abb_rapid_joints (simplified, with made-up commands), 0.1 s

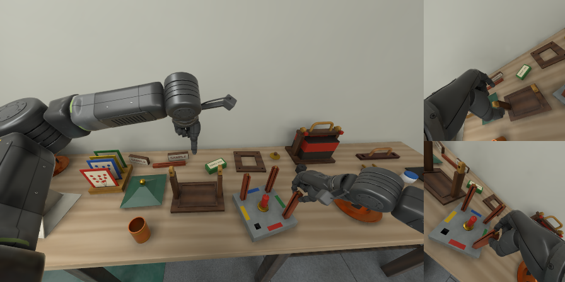R joints 68 65 -75 120 60 -53 34, 445 -203 187, 4 8 -100, 89 45 7, 2, tips 15 37 122, 16 64 125, 6 45 63, -10 43 56, -22 42 51. L joints 101 40 -84 113 66 -101 89, 467 156 341, -1 0 -100, -94 -35 1, 38, tips 15 -11 124, 15 -83 126, 6 -43 74, -10 -40 66, -22 -39 60. Torso joints 353. Base. Camera 78 18 659, 78 16 -60, 20 -98 0
T_ROB_R: MoveAbsJ [67.5,65.0,-74.9,120.0,59.9,-52.6,34.1], v10, fine, tool0;
T_ROB_R: g_MoveTo 2.4;
T_ROB_R: Set_thumb [14.9,36.9,121.7];
T_ROB_R: Set_index [15.5,63.6,125.0];
T_ROB_R: Set_middle [6.4,45.0,63.0];
T_ROB_R: Set_ring [-10.1,43.0,55.8];
T_ROB_R: Set_little [-21.8,42.1,50.8];
T_ROB_L: MoveAbsJ [101.2,39.7,-83.5,113.5,66.0,-100.5,89.4], v10, fine, tool0;
T_ROB_L: g_MoveTo 37.7;
T_ROB_L: Set_thumb [14.5,-10.5,124.1];
T_ROB_L: Set_index [14.8,-83.3,125.6];
T_ROB_L: Set_middle [6.2,-43.1,74.0];
T_ROB_L: Set_ring [-10.2,-40.4,65.7];
T_ROB_L: Set_little [-21.7,-38.6,59.8];
Set_torso [353.2];
Set_base [0.0,0.0,0.0];

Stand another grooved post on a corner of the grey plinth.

T_ROB_R: MoveAbsJ [66.5,64.5,-75.9,118.9,59.4,-52.4,33.9], v100, fine, tool0;
T_ROB_R: g_MoveTo 0.0;
T_ROB_R: Set_thumb [20.9,73.6,100.8];
T_ROB_R: Set_index [25.1,17.8,98.7];
T_ROB_R: Set_middle [6.3,45.0,63.4];
T_ROB_R: Set_ring [-10.2,43.2,55.6];
T_ROB_R: Set_little [-21.4,42.1,50.7];
T_ROB_L: MoveAbsJ [101.3,39.6,-83.5,113.2,66.1,-100.5,89.3], v20, fine, tool0;
T_ROB_L: Set_thumb [14.8,-11.0,124.0];
T_ROB_L: Set_index [14.6,-83.8,125.5];
T_ROB_L: Set_middle [6.0,-43.5,73.7];
T_ROB_L: Set_ring [-10.3,-40.4,65.6];
T_ROB_L: Set_little [-21.4,-38.6,59.9];
